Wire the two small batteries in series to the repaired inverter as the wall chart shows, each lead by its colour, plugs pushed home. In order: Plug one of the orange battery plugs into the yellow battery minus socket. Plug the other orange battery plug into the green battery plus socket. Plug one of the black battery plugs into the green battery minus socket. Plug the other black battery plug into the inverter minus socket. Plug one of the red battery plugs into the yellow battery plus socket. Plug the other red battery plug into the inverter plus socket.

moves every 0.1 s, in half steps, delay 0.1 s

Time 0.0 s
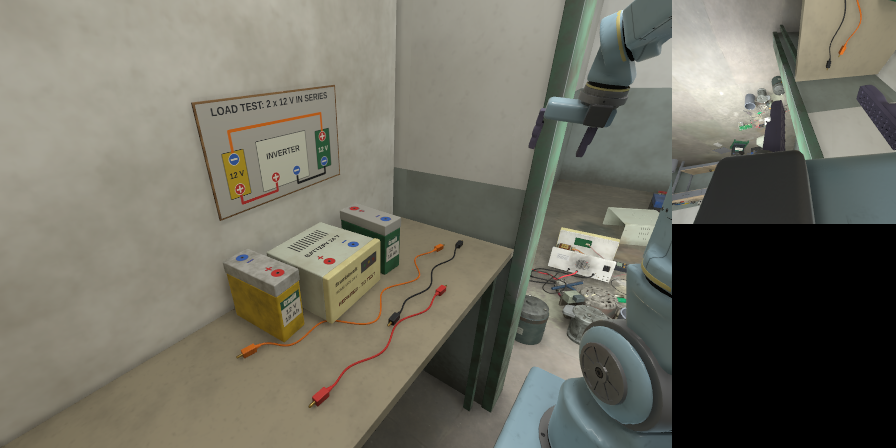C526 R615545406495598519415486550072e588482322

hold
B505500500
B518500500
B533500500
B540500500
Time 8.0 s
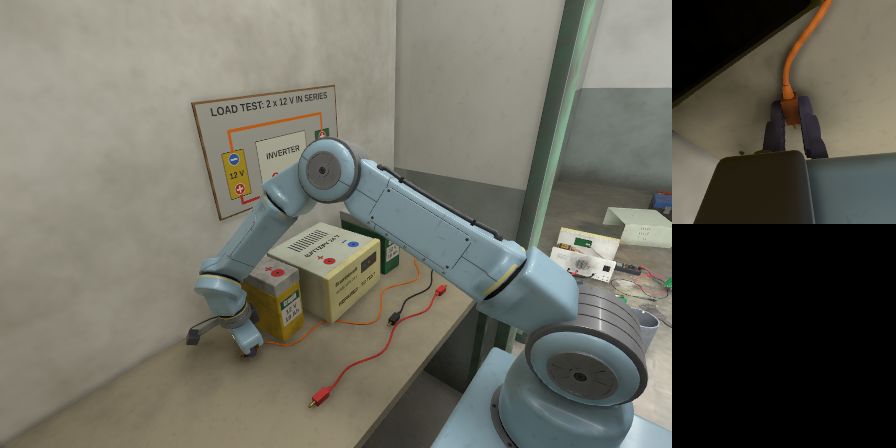C526 R441641385509599507559500419015e497537375

R548468441509496491500
R557464432510494489500
R563462430512494488500
R566458433513494485500
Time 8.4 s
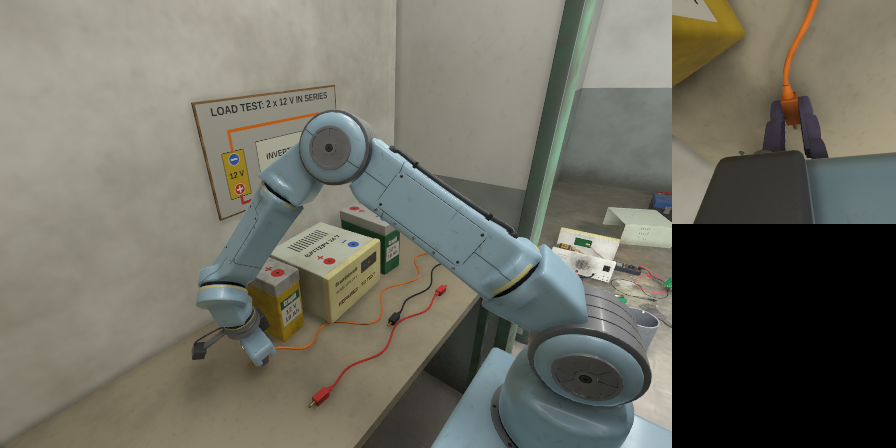C526 R452634373515598514561502421015e499526366

R569450438513494485500e523442444
R568442447513494485500e532442450
R568434461514494487500
R562428476514494487500
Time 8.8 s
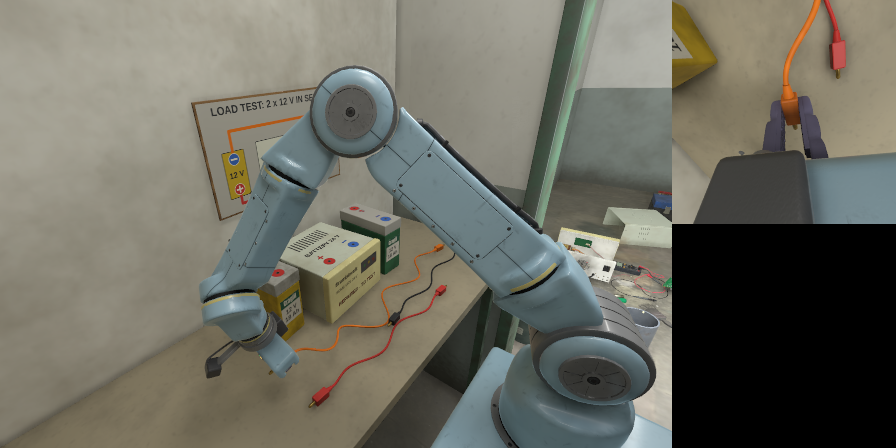C526 R467623360524594525565504424015e504513353

R554418493513496485500
R545414512513496485500
R535412528513494485500
R524416544513494485500
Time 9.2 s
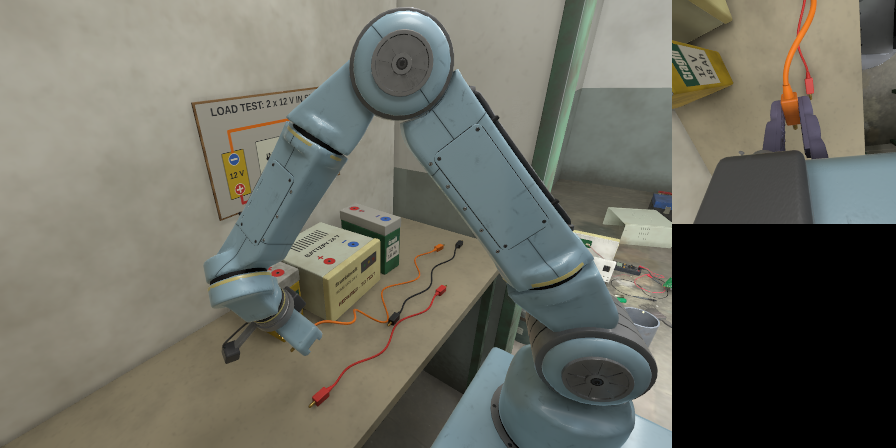C526 R478606360531588535569505428015e515501345

R510420557515494484500
R497428567516494486500
R484434575516494486500
R471446581514494487500
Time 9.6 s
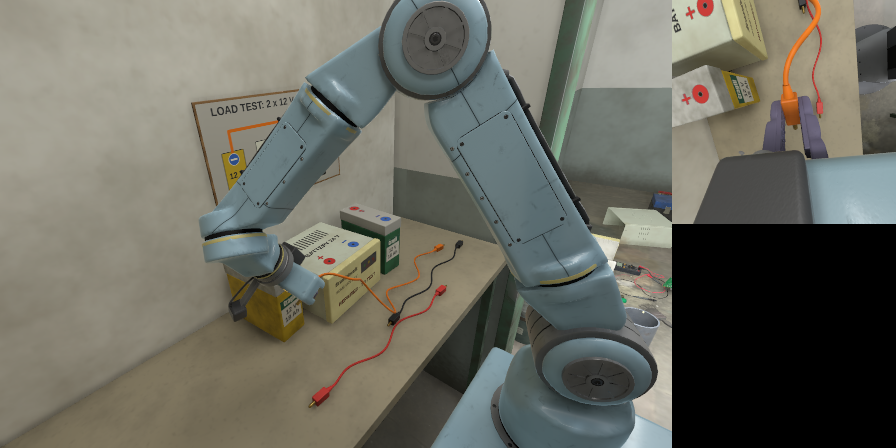C526 R479589373538581545573505432015e522496343

R456458586514494487500e469524523
R445472586516494486500
R437484583516494486500
R428494579514492487500
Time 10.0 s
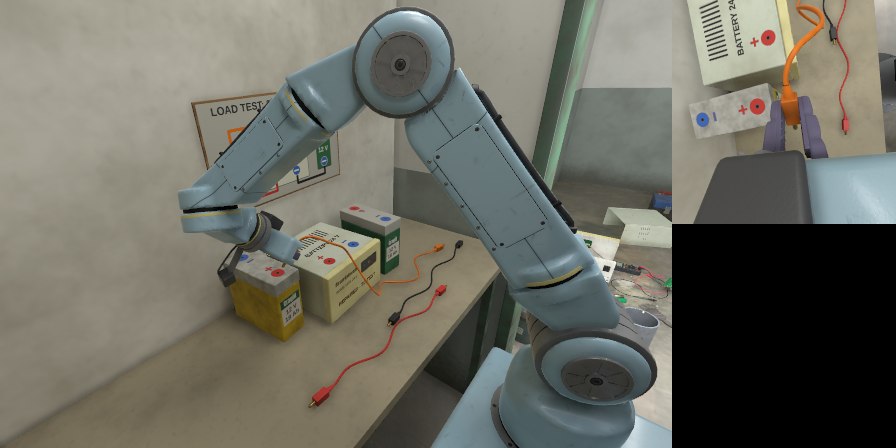C526 R470581391543572555576504435015e517500346

R425502576514492487500
R423510572514494487500
R419516568514494487500
R419520568514492487500
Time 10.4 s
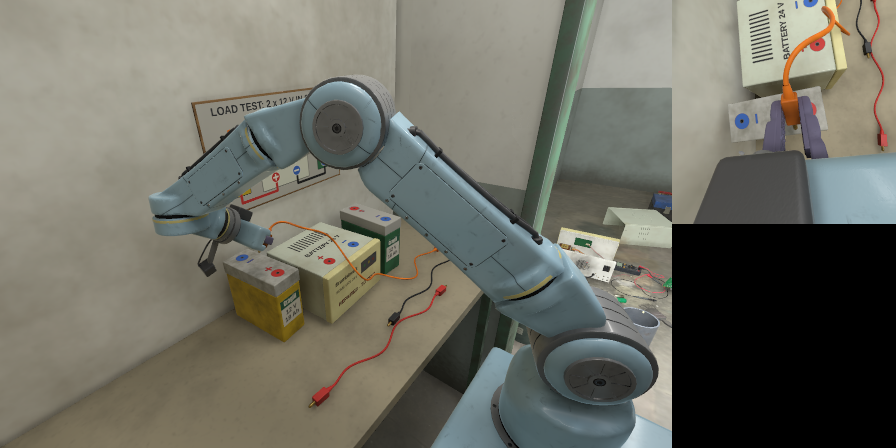C526 R454581407547561563579502439015e502514350

R422524566514492487500
R433524557513494490500
R449522543510494493500
R469516527506496495500
